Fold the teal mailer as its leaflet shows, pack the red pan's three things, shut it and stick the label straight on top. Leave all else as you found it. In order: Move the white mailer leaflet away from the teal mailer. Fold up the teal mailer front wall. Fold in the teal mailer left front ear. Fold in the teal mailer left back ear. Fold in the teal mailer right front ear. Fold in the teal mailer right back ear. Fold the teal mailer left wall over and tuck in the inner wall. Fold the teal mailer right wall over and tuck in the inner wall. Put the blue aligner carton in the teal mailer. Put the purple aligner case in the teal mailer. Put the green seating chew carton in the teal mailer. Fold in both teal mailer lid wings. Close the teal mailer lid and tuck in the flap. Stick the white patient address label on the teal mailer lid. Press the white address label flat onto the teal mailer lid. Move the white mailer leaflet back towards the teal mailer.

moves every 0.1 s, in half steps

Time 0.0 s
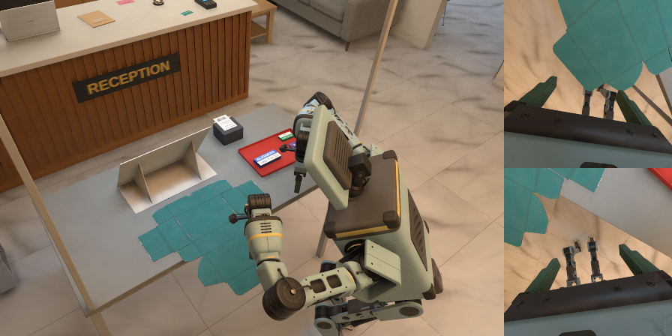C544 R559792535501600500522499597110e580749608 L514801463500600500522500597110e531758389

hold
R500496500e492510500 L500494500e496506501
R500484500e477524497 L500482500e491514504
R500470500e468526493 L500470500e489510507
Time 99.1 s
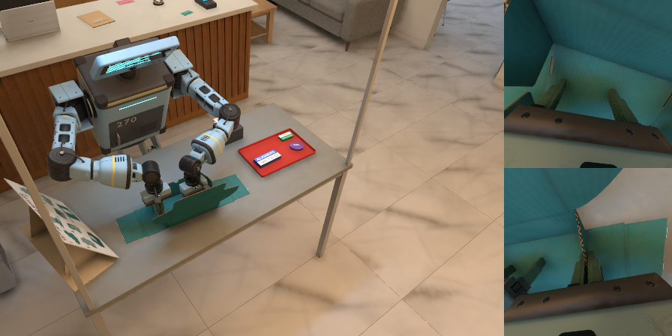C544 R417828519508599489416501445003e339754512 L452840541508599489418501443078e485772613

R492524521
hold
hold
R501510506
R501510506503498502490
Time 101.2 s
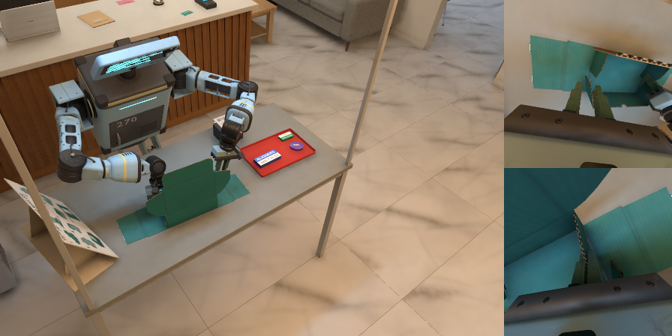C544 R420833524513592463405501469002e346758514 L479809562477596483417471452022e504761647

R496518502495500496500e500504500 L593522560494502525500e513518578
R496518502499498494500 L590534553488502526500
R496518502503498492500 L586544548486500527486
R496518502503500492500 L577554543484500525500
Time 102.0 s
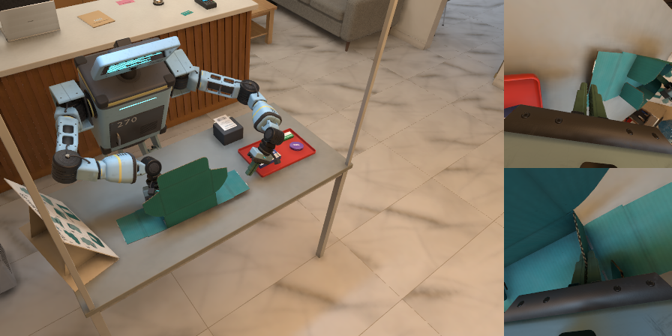C544 R419833523520592466405509469002e341757512 L508831579450582471429443459006e505774665

L477548484e497514488
L457508474
R499518502497500500500 L453468473
R499520502496498502500 L456444476
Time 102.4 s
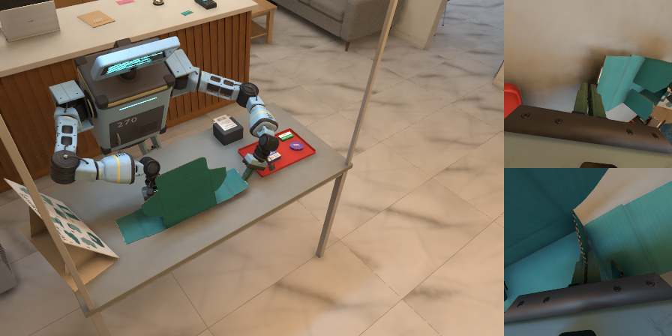C544 R419832523521592466405510469002e340758512 L502836576451582471429443459005e504775663

R505520504498498503500 L453434473
R505518504499498502500 L456434476
R505520504496498502500 L457436474500498497500
R503520502495498504500 L454440472497494490504e505472494
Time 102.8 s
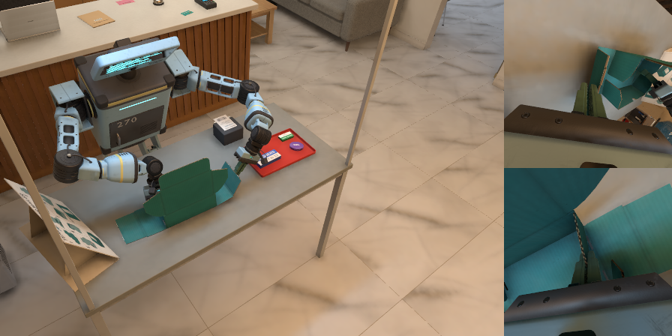C544 R419832523516592464405504469002e343757513 L492820570452583471428444459006e505770662

R502522504495498504500 L452448470496492482500e505468494
R502522504496498505500 L449454471497492473516
R501524506496498505500 L446464469500490463500
L446474469502490452527
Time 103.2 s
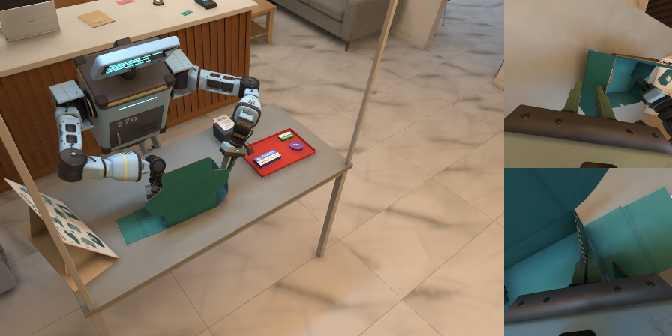C544 R419833524513590460405500469002e346757514 L481809564472590466421458455025e506764658

L445484467505492445500
L449488468507494443500
L468494479505496462500
hold
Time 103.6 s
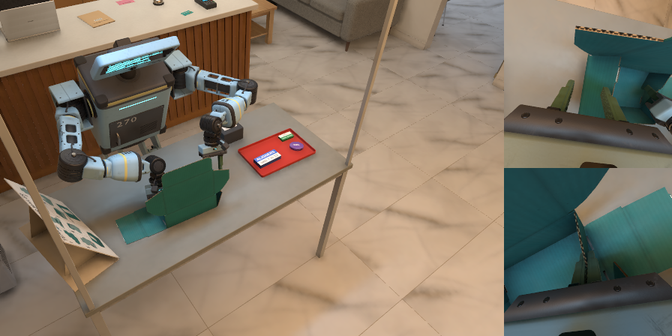C544 R419833524514590460405500469002e347757514 L470806557508595468414490450051e503758643

hold
hold
L486512492501496491517
L471524486503492482533
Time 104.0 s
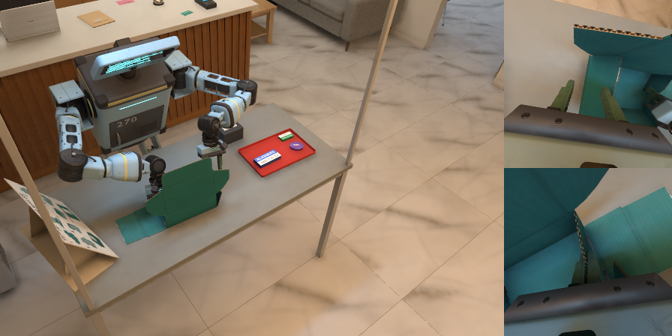C544 R419833524513590460405500469002e346757514 L469806557511594469414493449055e503758641

L469538485503494485500
L478546489503498492515e488512469
L486552492
L490556493502500501484
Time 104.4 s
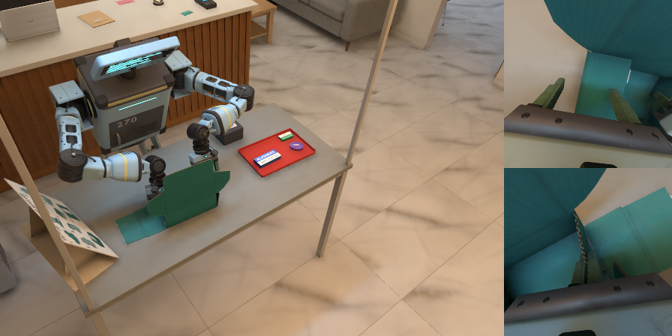C544 R419833524513591460405500469002e346757514 L464815555519594470416500446084e500760633

L490560493
L489560492503502500465
L498570496
L509590504510498497478
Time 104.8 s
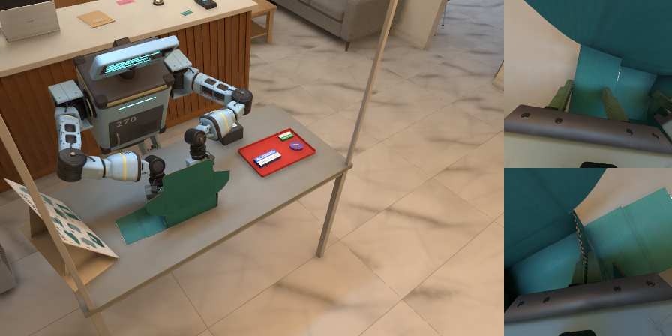C544 R419833524514591460405501469002e346757514 L460820552517593466415496447055e498764632

L516610509e491540496
R506506495502500501500 L507506493502500501500
hold
L507506493504500495504
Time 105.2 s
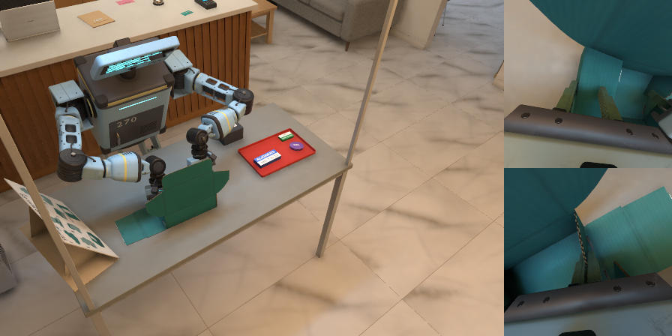C544 R419833522513591460405500470002e346757514 L461819551514592464416491447038e499765633

hold
L500512497504502495500
L500510497
L501510498503500500478
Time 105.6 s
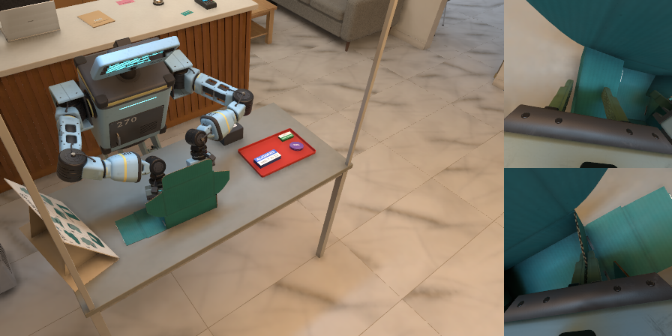C544 R419833522513591460405500470002e346757514 L460820551516592465415494447054e499765632

R503508502 L502512504506498502500
R502510501 L506512509511498505514
R502514501500498500500 L505514511513498507500
L502518514514494508540
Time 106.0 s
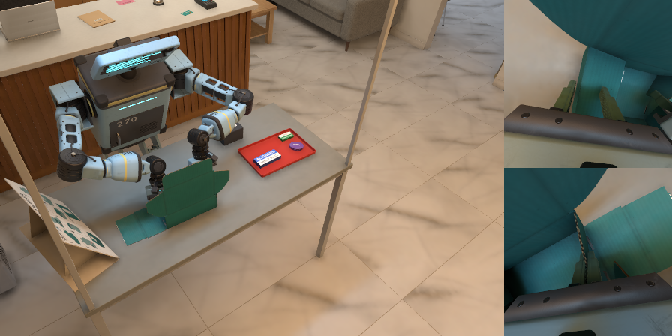C544 R420833523513591460405500470002e346757514 L461820553513594469417493445053e499765633

R502516501 L495518516512484511530
L491516523511470515527
L485514528509460519500
L485510528508454520506
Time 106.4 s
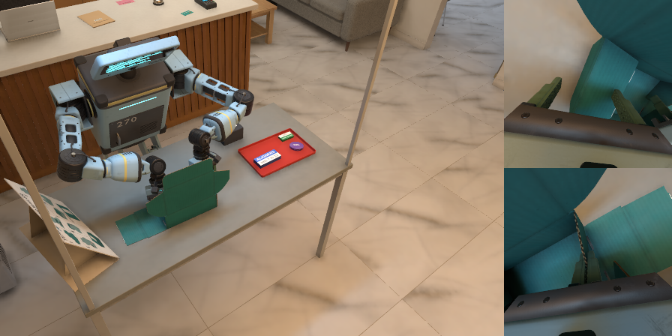C544 R420833523513591460405501469002e346757514 L460822557507597477430488429094e499767634

L480508528506450519500
L476506522506448516500e499508502
L473506517504448515500
L471504513502448514503
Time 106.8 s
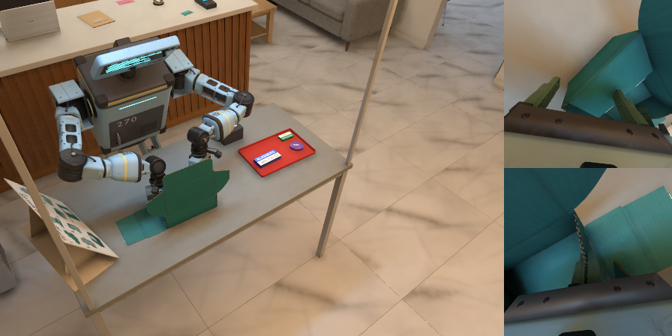C544 R420833523513591460405501469002e346757514 L455822562503598481465483408100e499769635

L471504513501448513500
L475504511502452511500
L485504507503472507500
hold
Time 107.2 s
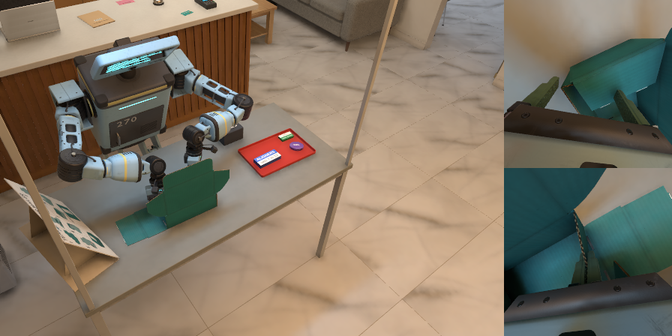C544 R420833523513591460405501469002e346757514 L449823564501598482497482402103e498772634

hold
L502504501502500501494
L503502500502502501500
L505502496503506500492
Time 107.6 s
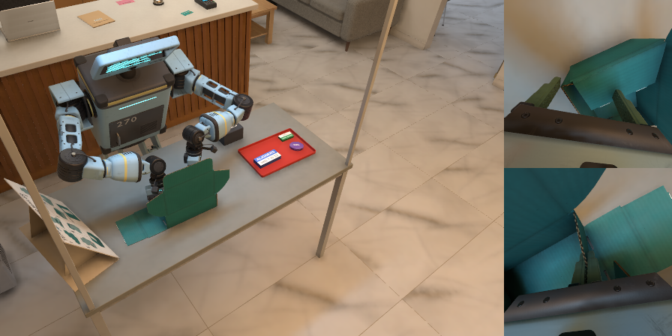C544 R420833523514591460405501469002e346757514 L449823564501598482497482402098e498773634

L506500495503508500500
L507500493500508500500
L509500491500508500500
L507500493500508500495
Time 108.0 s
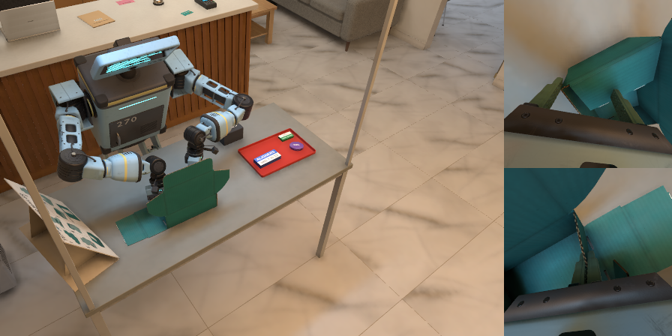C544 R420833523514591460405501469002e346757514 L450822563500598482492482402090e498772634

L505500494500510500500
L505504494503510500500
L504512495511506498500
L502524497521502498497
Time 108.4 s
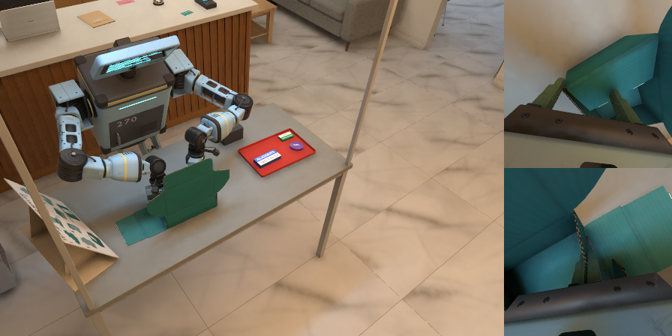C544 R420833523514591460405501469002e346757514 L451823563499599484486484402085e497772632

L504536498525498496500e483500463
L504540498522496496500
L501526498514498498500
hold
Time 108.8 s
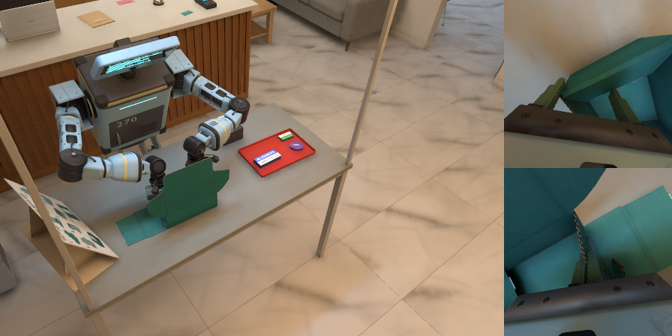C544 R420833523513591460405501469002e346757514 L452828563502600501487501401083e494772626

hold
hold
L507516500499504504497
L514526501496514505483
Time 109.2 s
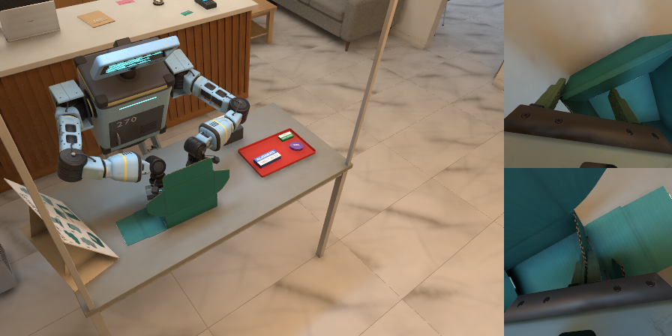C544 R420833523513591460405500469002e346757514 L452830563501600501484501401074e494773627

L524528490494532498500
L525522476487548491486
L525518469483556486500
L521516464480558483490e503492502
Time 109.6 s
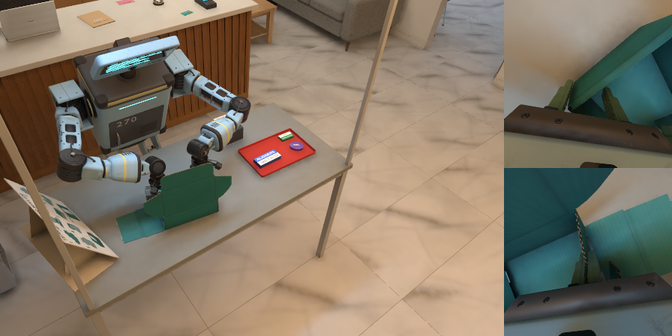C544 R419833521512591459404500472002e346757514 L458833560507599493451498413049e495773629

L519512464478558479489e505488504
L514512463479556478490
L512516469481550479490
L507520473483542483492
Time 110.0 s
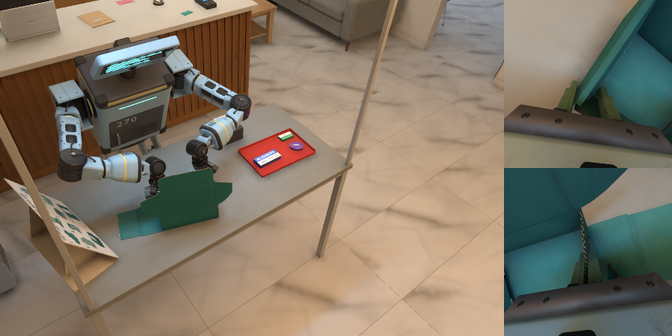C544 R418833521510590458404499473003e346757514 L462835556519596478422501438035e497770630

L502516480487526491500
L495512486493510500490
L497512490497504500490
L496510492497504500490
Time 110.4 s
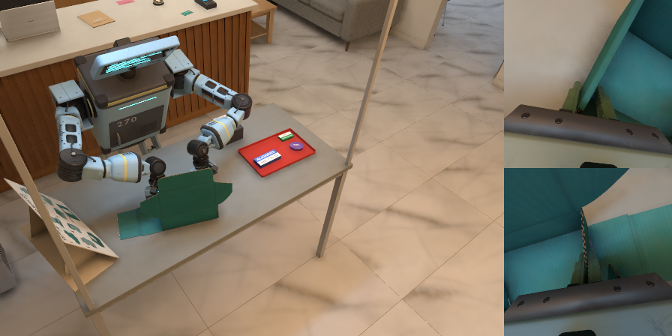C544 R418833521511590458404499473004e346757514 L464835555520594473418501443028e497771632

L499510494497502500490
L501510496496504502490
L501510496496504502490
L499510494497504500490
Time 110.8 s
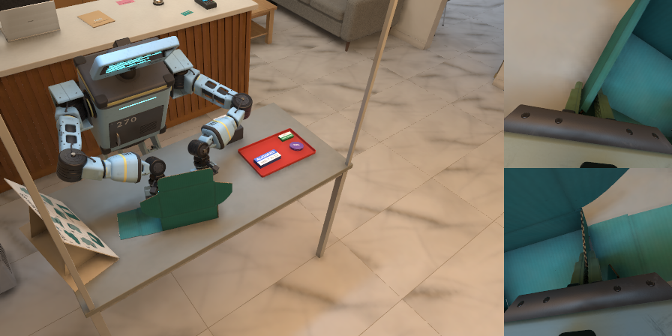C544 R418833521511590458404499473004e346757514 L464835556519595474418501442023e498771632

L497510493496504499490
L496508495496504499490
L495508494496504499490
L495508494496504499490
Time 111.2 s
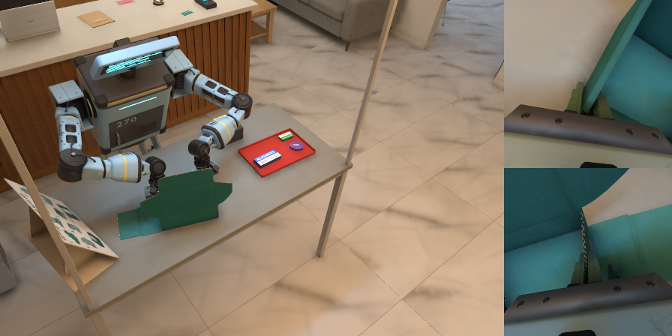C544 R418833521511590458404499473004e346757514 L465835556519595474418501442019e498771633

hold
hold
hold
hold
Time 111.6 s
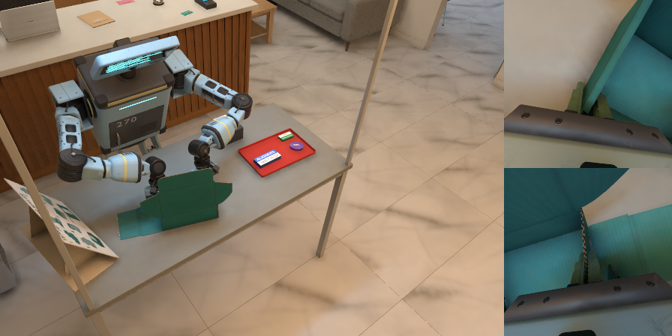C544 R418833521511590458404499473004e346757514 L465835556520595474418501442019e498771633

hold
L482508504
L469506515
L459506520e500502500
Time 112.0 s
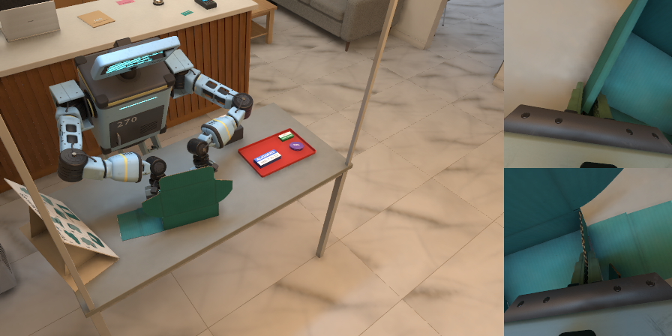C544 R419833521511590458404499472003e347757514 L463835559520595475419501441019e498771633

L453504518
L451504514
L450504511
L453504508496508499492
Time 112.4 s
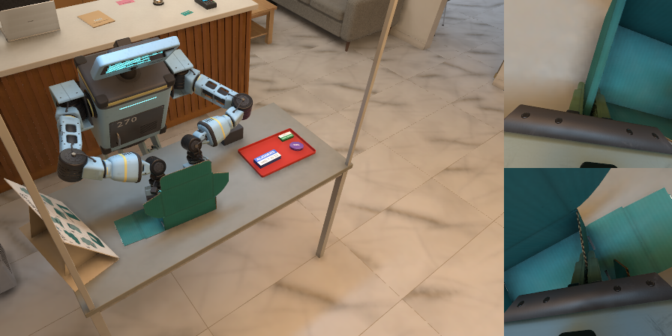C544 R419833521512590458404500472002e346757514 L454835564519595474418500443014e498772633

L458504507496504499493
L471504499496502499494
L481504492497504500495
hold
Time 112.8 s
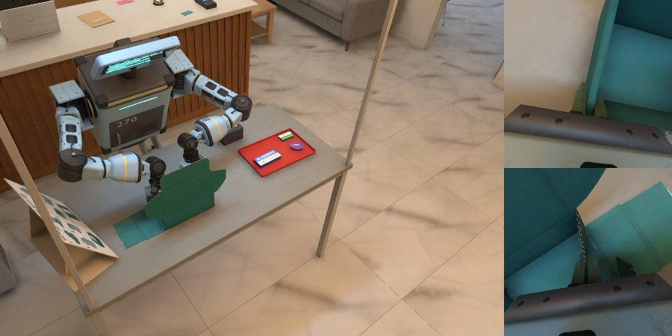C544 R419833521512590458404500472002e346757514 L451835566519595474418501442009e497773632

hold
hold
hold
R505518511 L491504491496504499508
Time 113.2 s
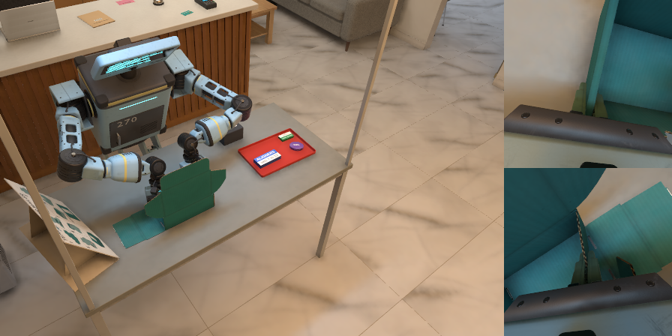C544 R419833521512590458404500472002e346757514 L451835566519595474418501442010e497773632

R504520508503494500500 L496506495496502499510
R504522505502496501500 L501506498496498499506
R500524500500498500500 L509504504502496501500
L508506503518500513500
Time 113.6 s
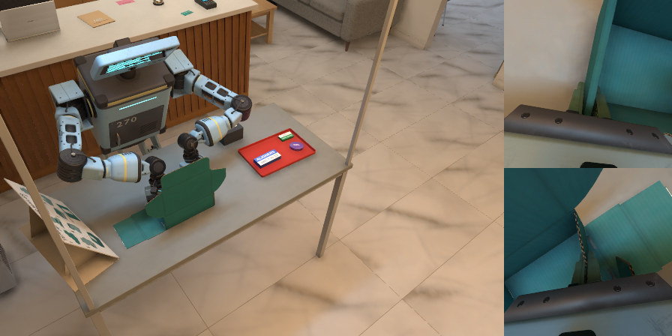C544 R419833522513590458404501471002e346757514 L451836566518595475419500441016e497773633

L507506500534500525500
L505502496541500529500e492488480
L505500496542500530500
L505498496542500530500
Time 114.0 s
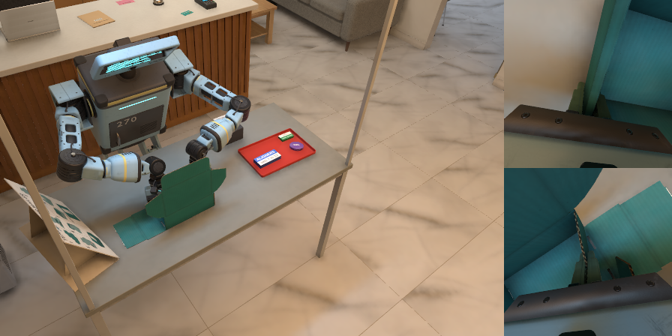C544 R419833522513590458404501471002e346757514 L452836566496600505419500441016e496772629

L505498496539500528500
L510496490511500508500
L516498482481500486500
L520500480466500475500
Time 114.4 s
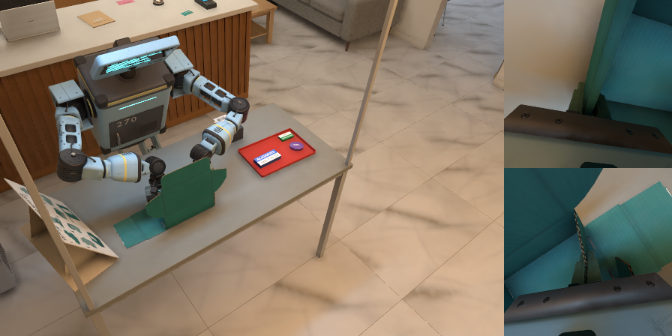C544 R419833522513590458404501471002e346757514 L453836564495600506419499441016e494772626

L519500477464500471500e514486518
R500526500502498501500 L519500477464500471500e511488515
L519502477464500474500e508496516
L522502476464498474500
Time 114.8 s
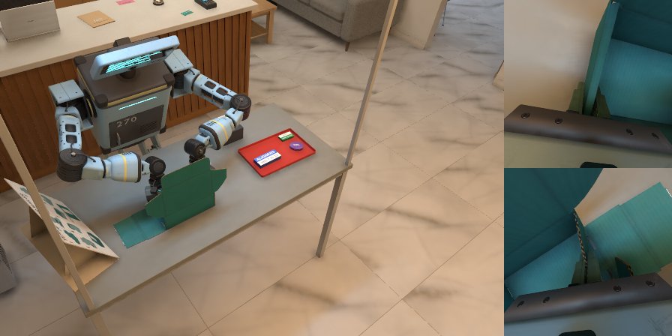C544 R419833522513590458404501471002e346757514 L457836559514597479419499442016e496770630

L518504478466498475500
L512502487480500483500
L507502493493500493500
hold
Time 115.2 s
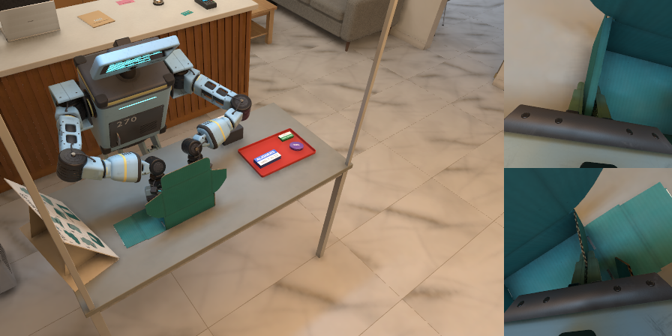C544 R419833522513590458404501471002e346757514 L459836557524592467419500441016e497772631

hold
L503502500500500500493
L504504501500498500485
hold
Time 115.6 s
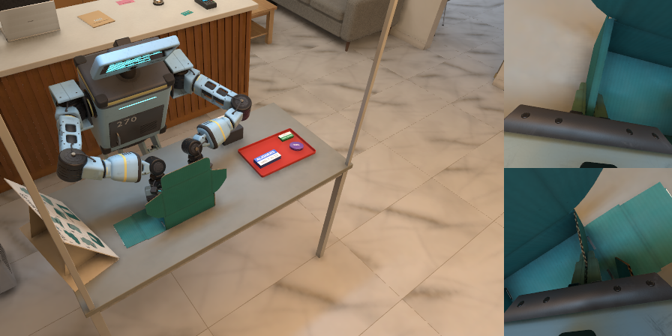C544 R419833522513590458404501471002e346757514 L459836557524591467419500441009e497772631

L503504500
hold
hold
hold
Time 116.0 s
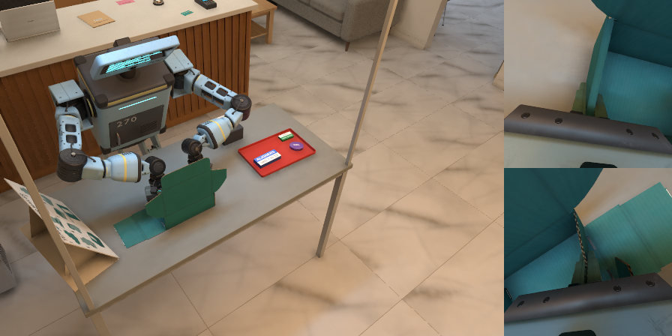C544 R419833522513590458404501471002e346757514 L459836557524591467419501441009e497772631

L505518496496498499507
L506530495491498496500
L506540495494498495507
L505548496
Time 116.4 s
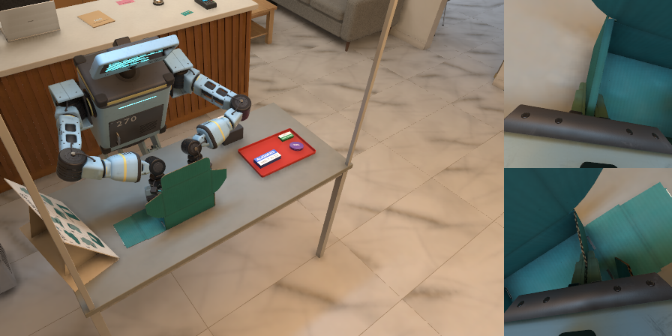C544 R419833522513590458404501471002e346757514 L459836557526590465419500441010e497773632

L507548497
hold
R504504495500500500500 L504504495500500500500
hold
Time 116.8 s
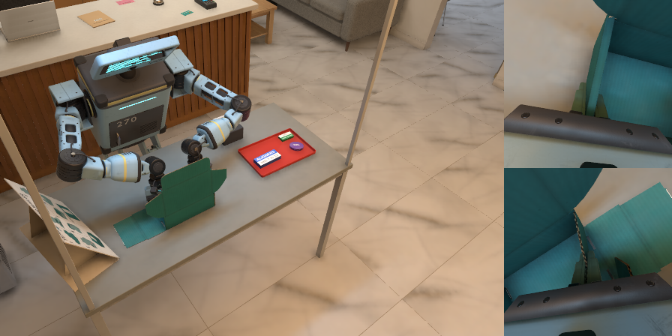C544 R419833522513590458404501471002e346757514 L459836557526590465419500441010e497773632

hold
hold
hold
R501512498502500501507
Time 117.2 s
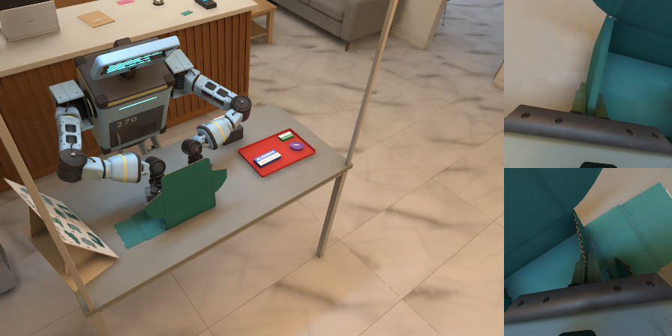C544 R419833521513590458404501471002e346757514 L460836556525590466419500441009e497773632

R501520498
R501526498
R500534497
R500540497502500501507
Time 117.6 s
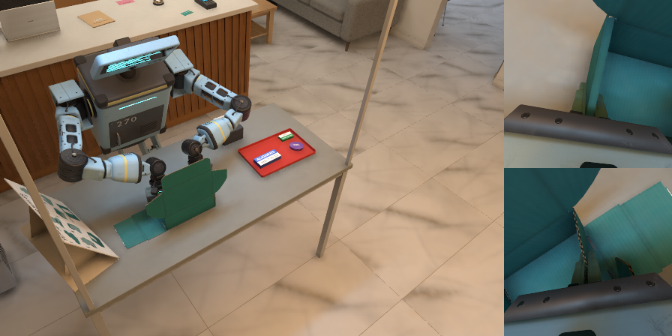C544 R420834521513589457404501471003e346758514 L460836556525591466419500441009e497773631

R500542497
R500532497
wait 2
R500526493
R501526488
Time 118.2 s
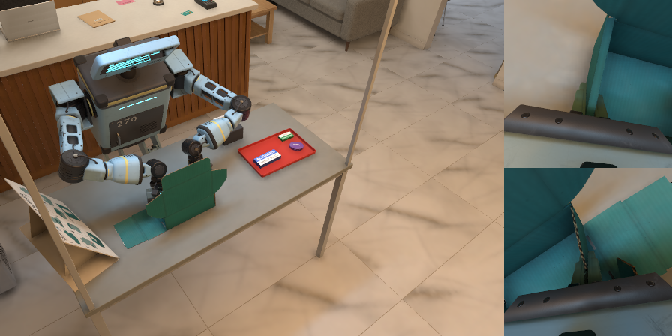C544 R420836521513590458404500472003e347759514 L460836556525590466419500441009e497773631

R502528484
R504528481
R504530478
R502530477
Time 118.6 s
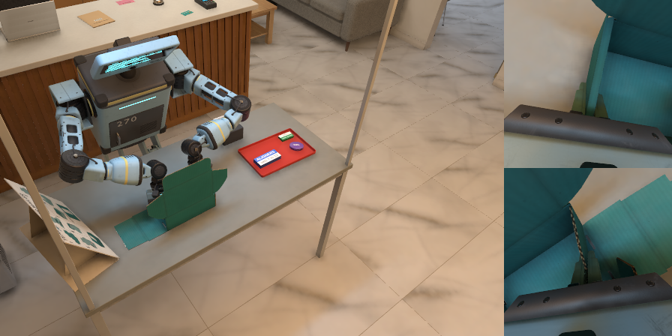C544 R420836520513590459404500471003e347759514 L460836556526590466420501440009e496773631

hold
R498530479498502499508
hold
hold
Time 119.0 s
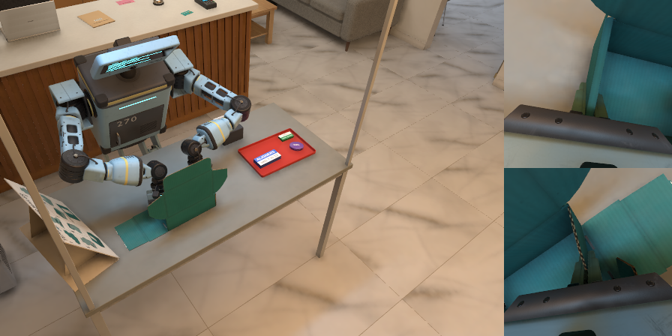C544 R421837519512590459404500471003e347759514 L460836556526590467420501439009e496773631

hold
hold
L500506497497504500504
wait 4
R501528486500500497510
R501526488500500497508
R503526492
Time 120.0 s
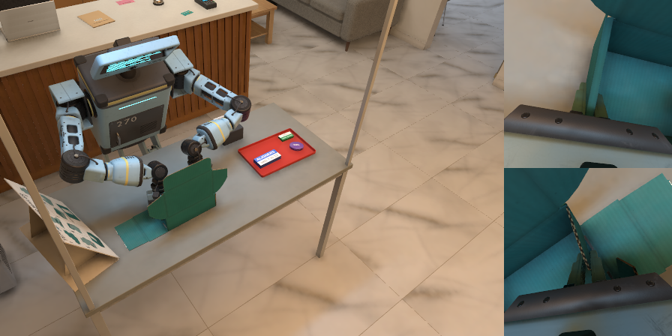C544 R420837519511591459404499471011e347759514 L460836556526590467420501439009e496773631

R506522495
R509522494 L500506497
R511522491497500493500
R511522488
